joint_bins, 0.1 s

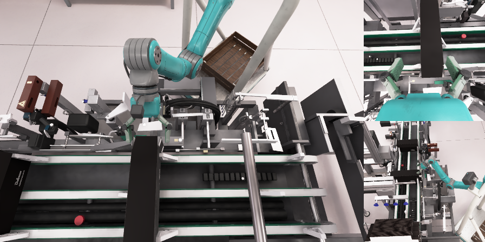R joints -13 51 94 23 -101 -18, 1036 269 1155, 52 52 -67, 71 -70 0, 96. Camera 1071 418 1650, -28 -24 -93, -70 71 3

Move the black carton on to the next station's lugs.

done
